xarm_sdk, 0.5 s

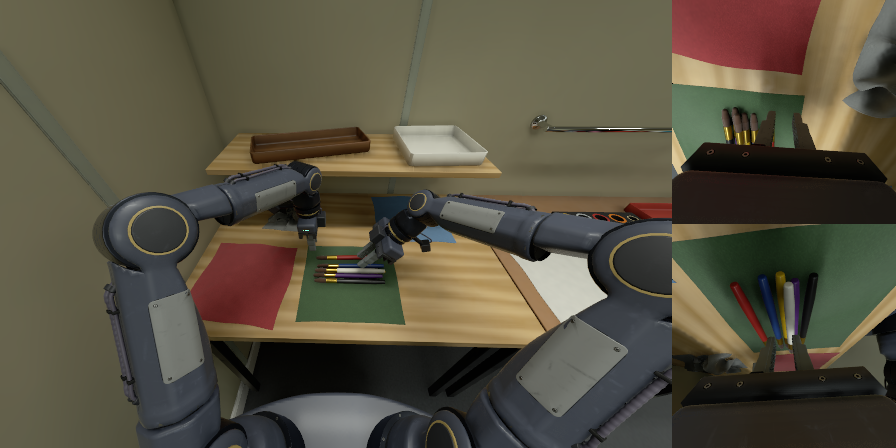R 452 -74 60, 1 59 -81, -100 2 0, 23. L 520 69 52, -1 -4 -100, 100 -3 0, 24. Base. Head 0 42. Camera 56 -1 549, 74 0 -67, 0 -100 0
right.set_servo_cartesian([451.8, -74.5, 59.5, -179.8, 36.1, -91.2])
right.set_gripper_position(177)
left.set_servo_cartesian([520.0, 69.0, 51.7, -179.8, 2.0, 88.5])
left.set_gripper_position(185)
base.move(0.0, 0.0, 0.0)
head.move(-0.1, 42.1)

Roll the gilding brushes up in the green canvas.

right.set_servo_cartesian([491.5, -122.6, 58.3, -179.9, 14.5, -91.3])
left.set_servo_cartesian([532.6, 53.3, 34.1, -180.0, -0.1, 88.5])
head.move(-0.1, 42.2)
